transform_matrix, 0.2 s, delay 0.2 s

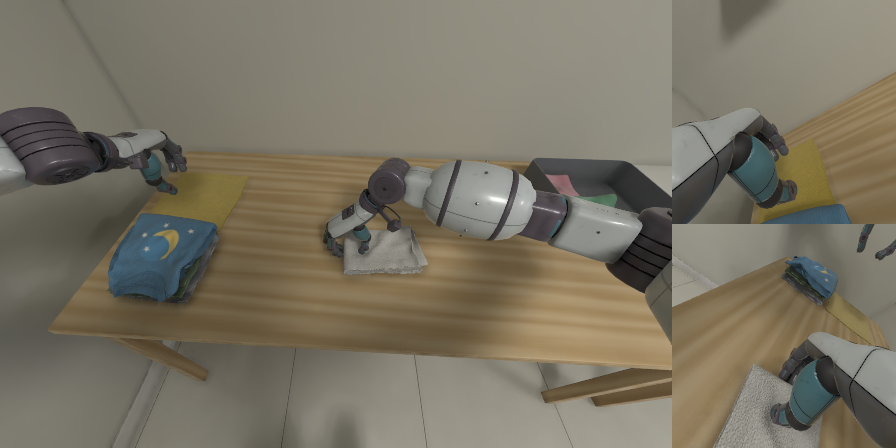R 632 -41 805, 0 -16 -99, 6 99 -16, 42, tips 22 26 154, 30 89 154, 6 88 154. L 698 388 1014, 26 0 -97, -97 -4 -26, 44, tips 21 -26 153, 30 -90 154, 6 -91 154. Base. Head 0 49. Camera 211 0 1396, 66 0 -75, 0 -100 0
right matrix: -0.998 0.057 -0.002 0.632 0.057 0.985 -0.160 -0.041 -0.007 -0.160 -0.987 0.805; gripper: 0.042; thumb: 0.022 0.026 0.154; index: 0.030 0.089 0.154; middle: 0.006 0.088 0.154
left matrix: 0.037 -0.965 0.258 0.698 -0.999 -0.037 0.005 0.388 0.005 -0.258 -0.966 1.014; gripper: 0.044; thumb: 0.021 -0.026 0.153; index: 0.030 -0.090 0.154; middle: 0.006 -0.091 0.154
base: 0.000 0.000 0.000
head: -0.001 0.851

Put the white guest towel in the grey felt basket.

right matrix: -0.998 0.058 -0.002 0.631 0.057 0.982 -0.181 -0.045 -0.009 -0.181 -0.983 0.803; gripper: 0.030; thumb: 0.022 0.032 0.153; index: 0.030 0.083 0.154; middle: 0.006 0.081 0.154
left gripper: 0.045; thumb: 0.021 -0.025 0.153
